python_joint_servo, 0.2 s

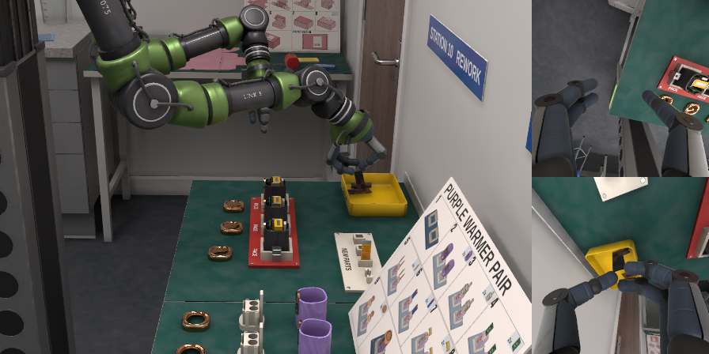R joints -29 14 78 -26 -45 -122, 608 58 125, 22 29 -93, -96 21 -16, 3, tips 0 -12 129, 12 13 132, -12 3 128. L joints 27 -8 112 43 -109 87, 394 297 152, 4 -2 -100, 21 -98 3, 62, tips 0 40 146, 12 -39 147, -12 -38 147. Torso joints 741. Base. Camera 410 -1377 706, 0 92 -39, 100 1 1
right.servo_j([-0.508, 0.238, 1.368, -0.447, -0.785, -2.135])
right.gripper.move(0.003)
right.move_thumb(0.000, -0.012, 0.129)
right.move_index(0.012, 0.013, 0.132)
right.move_middle(-0.012, 0.003, 0.128)
left.servo_j([0.477, -0.144, 1.962, 0.755, -1.902, 1.519])
left.gripper.move(0.062)
left.move_thumb(0.000, 0.040, 0.146)
left.move_index(0.012, -0.039, 0.147)
left.move_middle(-0.012, -0.038, 0.147)
torso.move(0.741)
base.move(0.000, 0.000, 0.000)

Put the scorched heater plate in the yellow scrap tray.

right.servo_j([-0.542, 0.405, 1.044, -0.606, -0.596, -1.919])
right.gripper.move(0.000)
right.move_thumb(0.000, -0.006, 0.126)
right.move_index(0.012, 0.002, 0.125)
right.move_middle(-0.012, 0.002, 0.127)
left.servo_j([0.478, -0.144, 1.962, 0.757, -1.902, 1.518])
left.move_thumb(0.000, 0.041, 0.146)
